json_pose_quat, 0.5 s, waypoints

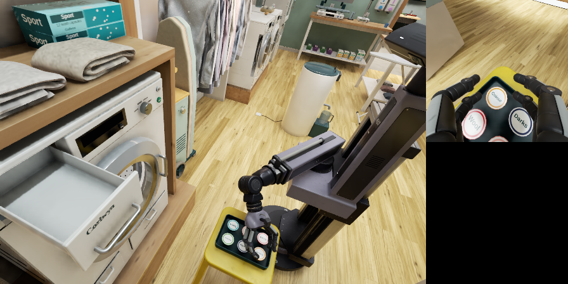R 201 539 729, -51 53 -68, 72 69 0, 58, tips 18 -37 147, 18 37 146, -18 37 146, -18 -37 147. Camera 318 961 1529, 23 -73 -65, -92 -39 11
{"arm": {"position": [0.201, 0.539, 0.729], "rotation": [0.366, -0.361, -0.843, -0.156], "gripper": 0.058, "thumb": [0.018, -0.037, 0.147], "index": [0.018, 0.037, 0.146], "middle": [-0.018, 0.037, 0.146], "ring": [-0.018, -0.037, 0.147]}}

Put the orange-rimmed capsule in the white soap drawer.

{"arm": {"position": [0.196, 0.542, 0.689], "rotation": [0.261, -0.376, -0.882, -0.115], "middle": [-0.018, 0.037, 0.147]}}
